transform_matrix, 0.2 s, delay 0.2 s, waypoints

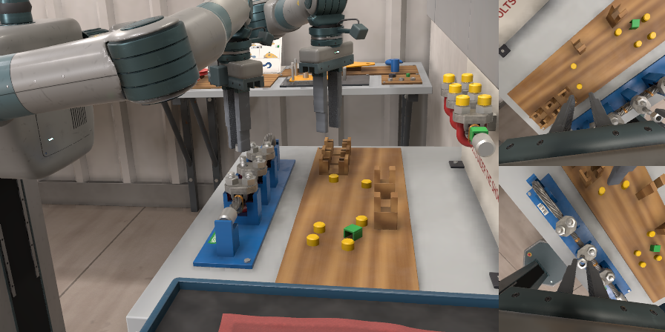R 498 21 126, 0 0 -100, 75 -66 0, 23. L 656 154 131, 1 0 -100, -45 -89 0, 35. Camera 818 -1006 447, -27 91 -33, 96 26 -6
right matrix: 0.664 0.748 -0.003 0.498 0.748 -0.664 -0.002 0.021 -0.004 -0.001 -1.000 0.126; gripper: 0.023
left matrix: 0.894 -0.447 0.006 0.656 -0.447 -0.894 -0.003 0.154 0.007 0.000 -1.000 0.131; gripper: 0.035

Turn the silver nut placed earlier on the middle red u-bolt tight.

right matrix: 0.664 0.748 -0.003 0.498 0.748 -0.664 -0.002 0.021 -0.004 -0.001 -1.000 0.119; gripper: 0.001
left matrix: 0.890 -0.455 0.005 0.656 -0.455 -0.890 -0.003 0.154 0.006 0.000 -1.000 0.131
